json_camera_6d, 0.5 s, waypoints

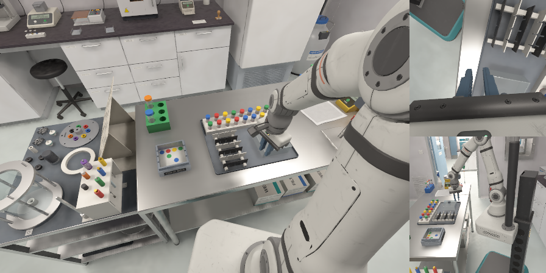R 220 49 679, 1 63 77, -50 -67 55, 18. Base. Head 13 51. Camera 700, 0 -63 -78
{"arm": {"position": [0.220, 0.049, 0.679], "rotation": [-0.866, 0.390, -0.313, -0.500, -0.667, 0.552], "gripper": 0.018}, "base": [0.000, 0.000, 0.000], "head": [0.227, 0.890]}

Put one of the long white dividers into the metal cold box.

{"arm": {"position": [0.091, -0.006, 0.781], "rotation": [-0.967, 0.200, -0.159, -0.255, -0.755, 0.604], "gripper": 0.018}, "base": [0.000, 0.000, 0.000], "head": [0.227, 0.890]}
